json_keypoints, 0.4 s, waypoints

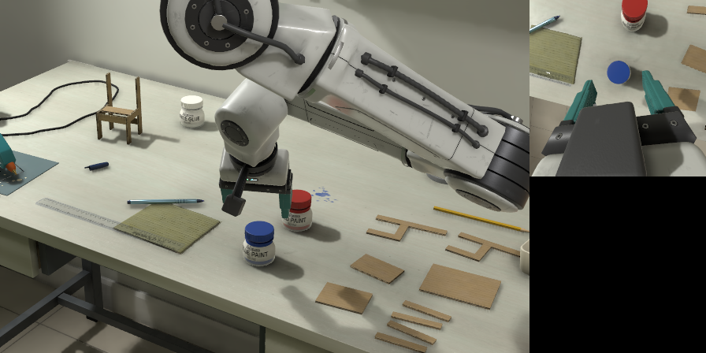R 452 301 114, 18 45 -88, 92 -38 0, 74. Camera 152 -842 783, 23 85 -47, 97 -25 2
{"arm": {"points": [430.4, 247.3, 218.9, 408.2, 318.7, 113.9, 495.5, 282.9, 113.4]}}

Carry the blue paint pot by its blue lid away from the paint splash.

{"arm": {"points": [425.2, 234.9, 256.1, 403.1, 305.9, 150.8, 490.4, 270.1, 150.6]}}
